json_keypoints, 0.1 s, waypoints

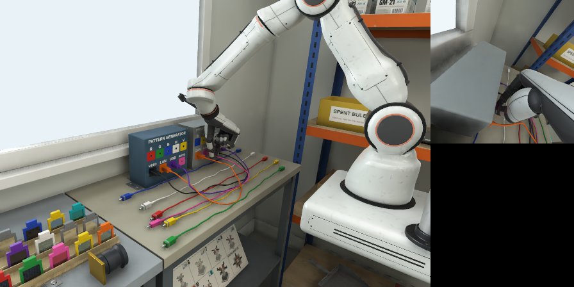R 619 -54 62, 14 -3 -99, -18 -98 0, 0, tips 20 56 177, 25 77 179, 9 63 90, -14 59 81, -31 59 73. Base. Camera 6 783 427, 56 -77 -30, -79 -61 6
{"arm": {"points": [602.1, -50.4, 181.2, 621.1, -43.8, 62.4, 617.6, -63.4, 62.5], "thumb": [20.5, 55.9, 177.0], "index": [25.0, 76.6, 179.2], "middle": [9.3, 62.6, 89.8], "ring": [-14.3, 58.8, 80.6], "little": [-30.9, 59.0, 73.0]}, "base": [0.0, 0.0, 0.000]}

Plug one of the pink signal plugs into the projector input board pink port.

{"arm": {"points": [609.4, -49.6, 182.5, 629.6, -43.4, 63.9, 625.6, -63.0, 63.9], "thumb": [24.3, 82.7, 167.0], "index": [28.1, 49.4, 168.0], "middle": [9.3, 64.0, 88.6], "ring": [-14.2, 60.4, 79.3], "little": [-30.3, 58.9, 72.7]}, "base": [-0.2, -0.6, 0.000]}
